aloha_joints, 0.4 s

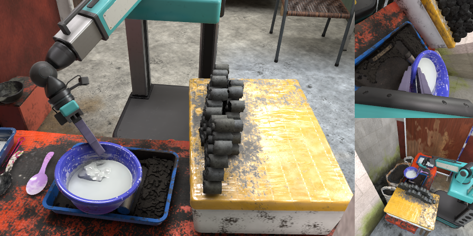R joints 27 69 84 41 -75 11, 624 -99 162, 26 57 -78, 69 45 57, 17. Torso joints 520. Camera 1301 236 864, -77 -11 -63, -14 99 0
[0.465, 1.198, 0.084, 0.712, -1.304, 0.193, 0.13, 0.520]

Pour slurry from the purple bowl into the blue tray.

[0.441, 1.221, 0.090, 0.694, -1.283, 0.080, 0.00, 0.521]
